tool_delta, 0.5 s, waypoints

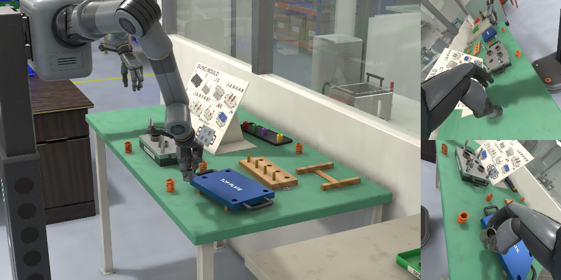R -75 728 1797, -1 100 -1, 37 1 93, 25, tips 16 25 123, 25 66 124, 6 67 124, -14 42 56. L -333 636 2512, 0 100 0, -64 0 77, 61, tips 17 -8 124, 27 -85 125, 6 -86 125, -13 -40 67. Base. Camera 828, 0 33 94, 100 1 0

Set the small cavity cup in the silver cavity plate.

R588649447500499439485t503525493i499487496m500487495r500500500 L500500500500500500499t500500500i500500500r500500500
